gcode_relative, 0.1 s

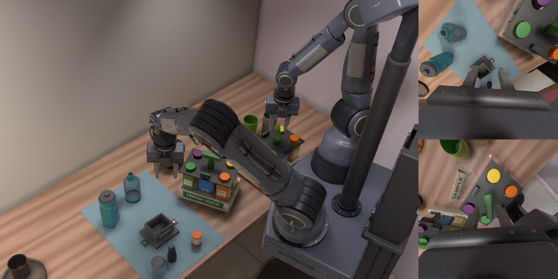R 299 -197 973, 0 0 -100, -88 -47 0, 40. L 499 196 961, 0 0 -100, -84 -54 0, 46. Base. Camera -133 1028 2092, 37 -63 -68, -85 -53 4

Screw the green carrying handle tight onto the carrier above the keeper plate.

T1 G91 G1 X0.0 Y0.2 Z-3.5 A0.0 B0.0 C0.5 S40.0
